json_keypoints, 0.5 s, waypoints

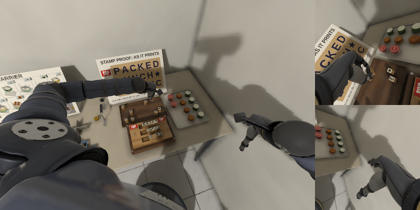R 458 -146 260, 0 0 -100, 100 0 0, 96, tips 15 -12 123, 21 106 124, 4 106 125, -13 107 122, -28 104 102. L 552 321 121, 4 1 -100, -99 -11 -4, 5, tips 15 -32 124, 16 -60 125, 6 -44 66, -10 -41 58, -21 -40 53. Base. Head 29 52. Camera 115 37 710, 53 30 -79, 49 -87 0
{"right": {"points": [458.0, -146.4, 380.4, 399.8, -146.3, 260.5, 515.8, -146.3, 260.3], "thumb": [14.9, -12.0, 123.1], "index": [21.1, 105.7, 124.2], "middle": [3.9, 106.3, 125.3], "ring": [-12.5, 106.7, 121.6], "little": [-28.1, 104.4, 102.2]}, "left": {"points": [547.1, 319.7, 241.0, 539.5, 319.5, 120.6, 564.5, 322.3, 121.7], "thumb": [15.3, -31.9, 124.2], "index": [15.8, -59.9, 125.2], "middle": [6.4, -44.3, 65.9], "ring": [-9.8, -41.1, 58.0], "little": [-21.3, -40.1, 52.7]}, "base": [0.0, 0.0, 0.000], "head": [0.513, 0.912]}

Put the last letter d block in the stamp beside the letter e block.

{"right": {"points": [458.2, -146.3, 380.6, 400.1, -146.2, 260.7, 516.1, -146.3, 260.5]}, "left": {"points": [493.7, 316.9, 240.9, 491.3, 318.0, 120.6, 507.9, 306.9, 121.8], "thumb": [16.2, -42.8, 121.2], "index": [17.7, -49.8, 122.5], "middle": [6.5, -45.3, 62.2], "ring": [-9.8, -42.4, 56.1], "little": [-21.3, -41.0, 51.2]}}
